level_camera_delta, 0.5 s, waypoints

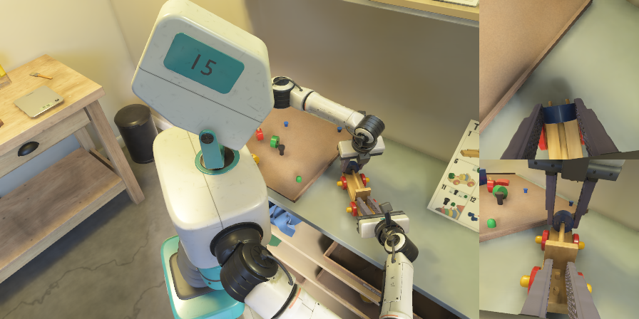R 284 932 700, -7 42 90, 100 0 7, 20. L 273 924 846, -3 94 34, 100 0 8, 46. Base. Camera 987, -8 70 71, 99 12 0

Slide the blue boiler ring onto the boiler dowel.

R500500500 L502500459500500500491 B500500500
